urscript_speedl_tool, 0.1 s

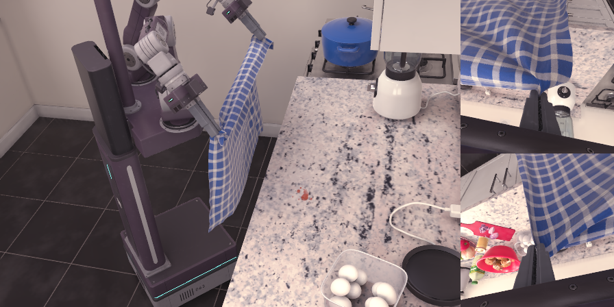R -118 794 1091, 53 77 -37, 49 9 87, 2. L 27 800 1624, 60 75 -27, 41 0 91, 2. Camera 1139, -6 62 78, 100 10 0

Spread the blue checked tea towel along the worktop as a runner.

speedl(in_tool([0.000, 0.000, 0.000, 0.00, 0.00, 0.00]), a=5) # right
rq_move(249) # right
speedl(in_tool([0.000, 0.000, 0.000, 0.00, 0.00, 0.00]), a=5) # left
rq_move(255) # left
